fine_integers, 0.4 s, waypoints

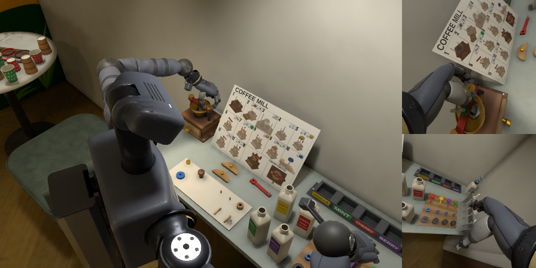R 440 -330 1140, 0 0 -100, 100 0 0, 96, tips 15 -12 123, 21 106 124, 4 106 125, -13 107 122, -28 104 102. L 478 525 968, -1 0 -100, -92 40 1, 18, tips 16 -30 124, 24 -62 125, 7 -64 125, -10 -42 57, -22 -42 51. Base. Camera -23 -544 1939, 28 66 -70, 91 -41 -1
44002,-32997,113987,-22206,-22204,-22,9600,1494,-1203,12306,2111,10565,12424,395,10633,12532,-1255,10669,12163,-2814,10436,10223,47794,52524,96785,17143,-26257,-105,1795,1629,-3045,12367,2409,-6236,12476,681,-6443,12522,-965,-4184,5656,-2186,-4155,5142,0,0,0

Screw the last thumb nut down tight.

44051,-32916,113987,-22211,-22204,-2,9600,1492,-1200,12307,2113,10562,12425,393,10631,12533,-1256,10666,12164,-2815,10434,10224,48076,52829,96777,6687,-30658,-24,359,1134,-3747,12169,2307,-5980,12372,614,-5856,12299,-1065,-4247,5586,-2168,-4199,5103,3,1,0
